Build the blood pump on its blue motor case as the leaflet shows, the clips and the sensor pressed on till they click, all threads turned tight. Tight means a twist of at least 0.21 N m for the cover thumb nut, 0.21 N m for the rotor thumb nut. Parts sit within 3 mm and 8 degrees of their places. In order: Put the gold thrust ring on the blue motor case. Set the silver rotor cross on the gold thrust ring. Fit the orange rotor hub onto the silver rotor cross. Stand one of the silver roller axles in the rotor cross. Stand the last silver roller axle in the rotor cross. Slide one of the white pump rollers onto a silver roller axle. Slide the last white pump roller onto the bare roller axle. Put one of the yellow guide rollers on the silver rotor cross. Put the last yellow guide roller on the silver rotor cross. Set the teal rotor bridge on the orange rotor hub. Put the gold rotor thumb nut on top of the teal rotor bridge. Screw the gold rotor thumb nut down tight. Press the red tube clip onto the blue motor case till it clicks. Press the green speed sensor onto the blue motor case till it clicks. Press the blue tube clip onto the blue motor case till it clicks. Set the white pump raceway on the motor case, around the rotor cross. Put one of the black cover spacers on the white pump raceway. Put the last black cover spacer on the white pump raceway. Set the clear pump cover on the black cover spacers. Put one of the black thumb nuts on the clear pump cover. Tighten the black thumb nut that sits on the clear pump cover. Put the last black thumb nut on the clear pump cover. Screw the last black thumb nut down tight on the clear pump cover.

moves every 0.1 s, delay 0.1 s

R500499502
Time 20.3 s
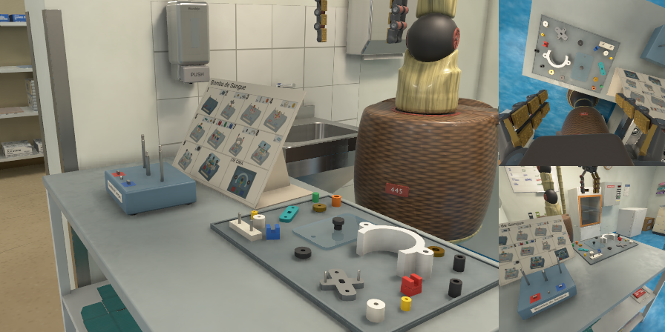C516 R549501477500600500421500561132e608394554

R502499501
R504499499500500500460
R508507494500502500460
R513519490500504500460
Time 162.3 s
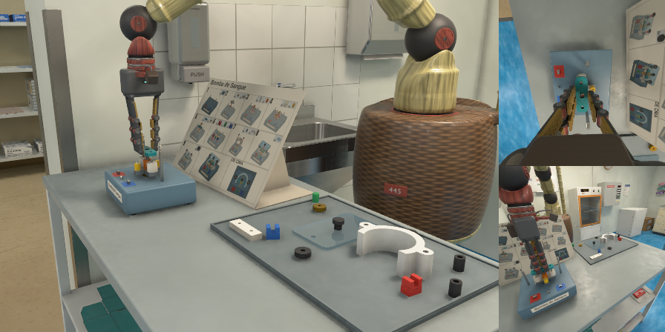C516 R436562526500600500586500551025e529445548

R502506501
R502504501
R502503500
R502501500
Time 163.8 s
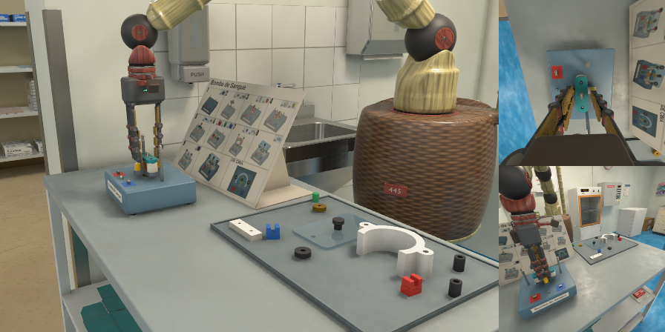C516 R437566526500600500586500551038e528447548

R502483500
R502468500
R504459500500499500510
R513457497500495500500
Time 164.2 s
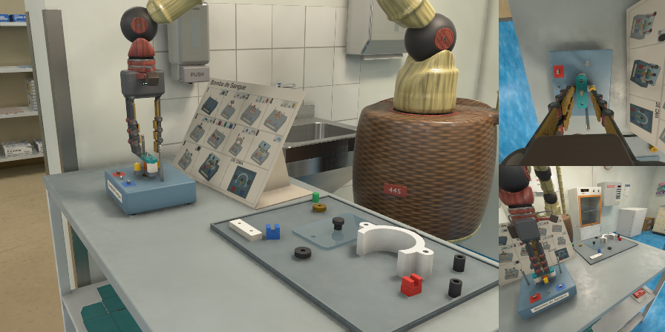C516 R437562526499600500586500551038e530444548

R523462494500491500500
R536471490500485500500
R545479488500482500500
R551488486500480499500
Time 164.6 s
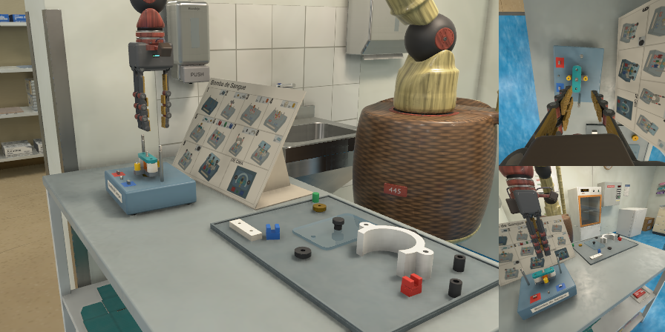C516 R445545524499600500579501561044e539432548

R552493486500480499500
R552498486501479499500
R552499486501479499500
R552499486500480499500
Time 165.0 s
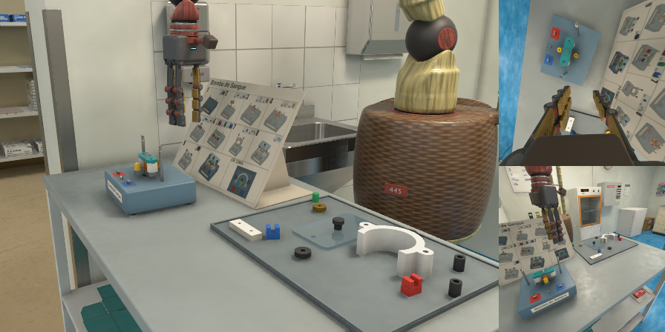C516 R465542518499600500559501581048e553420547

R552500486500480499500
R552500486500480499500
R552500486500480499500
R552499486500480499500
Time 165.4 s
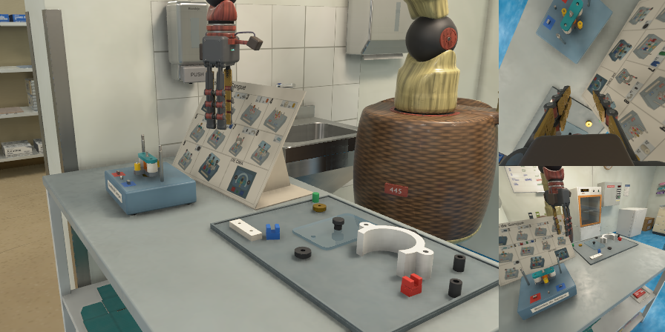C516 R486543512499600500533500594048e565413546

R552499486500479499500
R552499486500479499500
R552500486500480499500
R552502486499480499500
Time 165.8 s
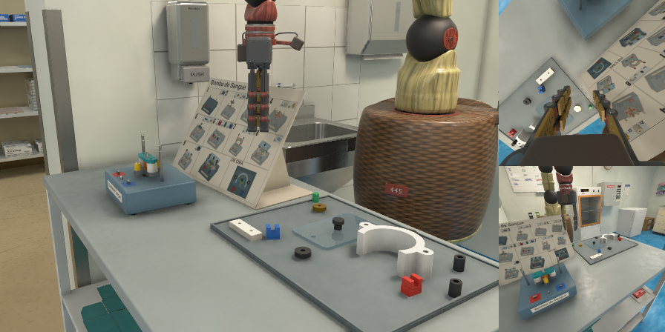C516 R507543507499600500504500600048e578407546

R551505486499480499500
R549511487500480499500e516495494
R546517488500481499500
R537527491500485499500
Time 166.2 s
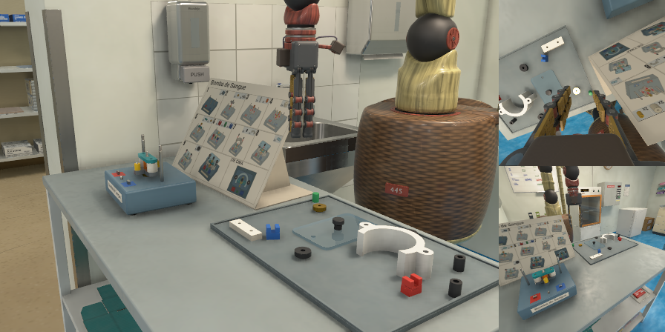C516 R527546501499600500476500597048e588404546

R525536494499490499500
R512544497499495499500
R504549500
R500545502
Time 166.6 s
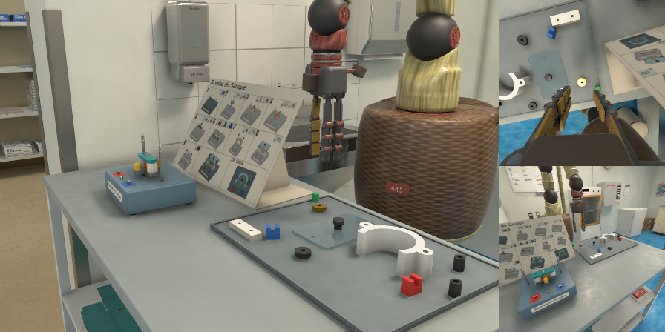C516 R539560498499600500460500592048e586408539

R500536502
R500524501
R501516502
R500508500
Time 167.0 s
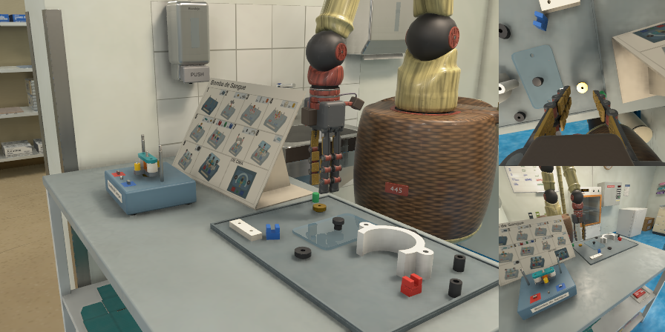C516 R539576498500600500460500592048e578416532

R501505501
hold
hold
hold
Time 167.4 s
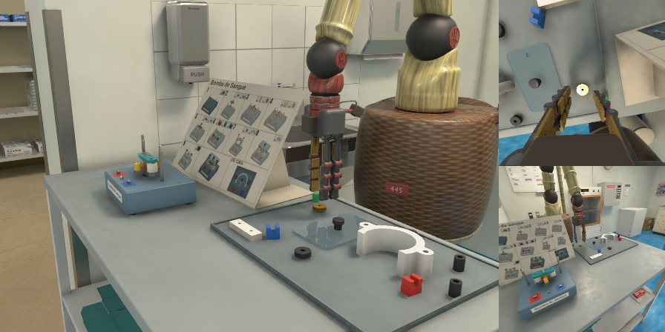C516 R539579498500600500461500592048e576418531

hold
hold
hold
R499499502
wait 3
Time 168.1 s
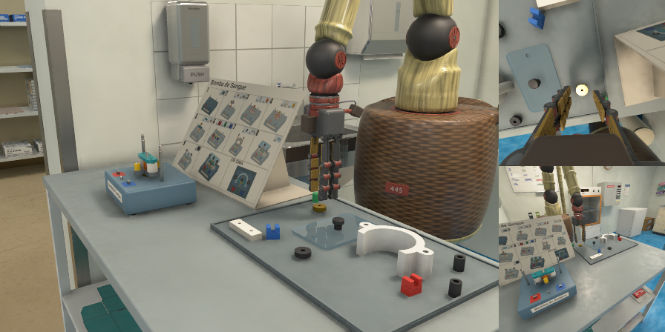C516 R538579498500600500461500592048e576418531

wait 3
R500503501
R500508501
R501513501
R501515500
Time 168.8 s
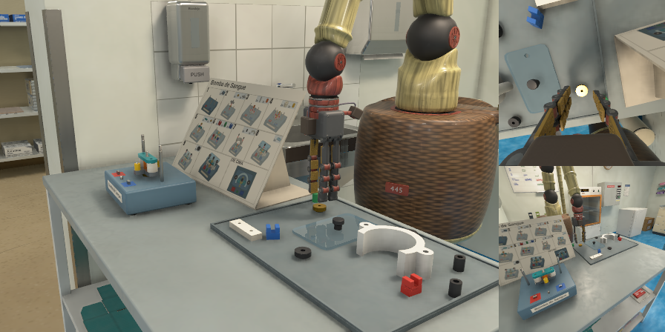C516 R538581498500600500461500592048e575419530

R500514501500500501500
R500509501
R501505501
R501502501
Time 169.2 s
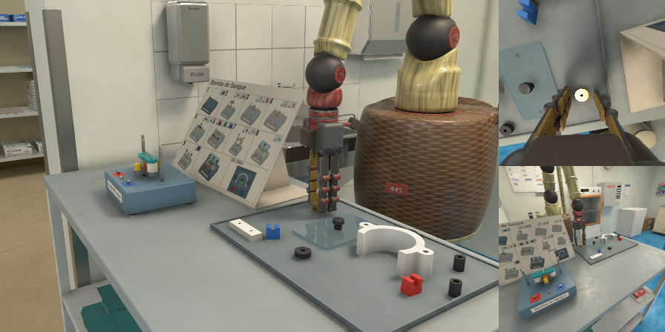C516 R538587498499600500461500592048e572423527

R500501501
hold
hold
R501498501500500500469
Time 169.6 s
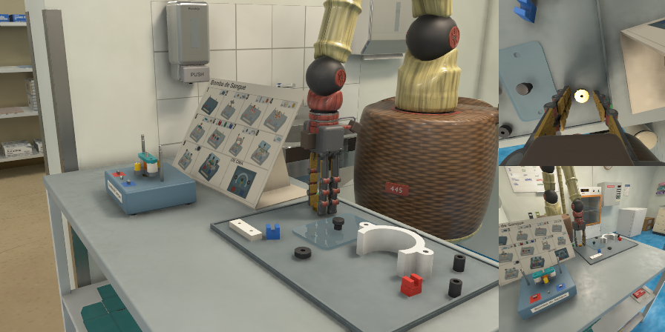C516 R538588498499600500461500592048e571424527

hold
hold
hold
hold
hold
